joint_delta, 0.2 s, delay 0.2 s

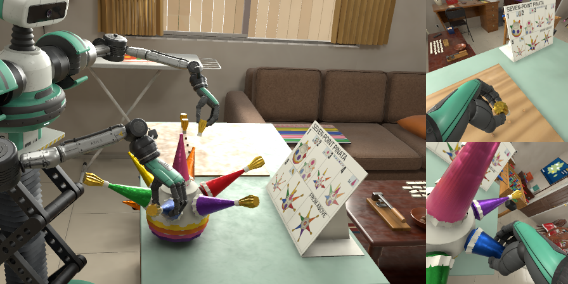R joints 68 45 -66 102 40 -81 45, 564 -183 159, -2 -18 -98, 100 6 -3, 31, tips 14 24 124, 21 71 125, 4 68 125, -13 65 121, -27 84 109. L joints 88 89 -94 81 119 -55 5, 464 489 163, -11 -54 -84, -95 -18 25, 21, tips 15 -25 124, 21 -63 125, 4 -60 126, -13 -56 122, -28 -58 109. Torso joints 289. Base. Camera 938 -1227 801, -23 90 -37, 96 27 7

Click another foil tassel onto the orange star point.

R484484500557451362674485t503519495i500489497m500494498r500497499l500501500 L524355492421589463646485t501484496i500509497m501508496l500500500 B500500500
